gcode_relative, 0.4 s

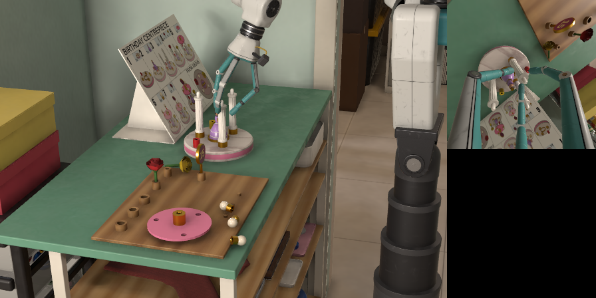R 519 -86 136, 32 18 -93, 84 40 36, 39, tips 0 -26 199, 22 13 199, -23 13 200. Camera -169 1614 813, 34 -85 -40, -93 -37 -2

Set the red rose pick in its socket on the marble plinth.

G91 G1 X21.0 Y70.1 Z35.6 A0.4 B-1.9 C-3.8 S54.8
M100 (thumb) 0.0 -7.9 0.0
M100 (index) 7.4 4.2 -0.7
M100 (middle) -5.9 4.0 0.1
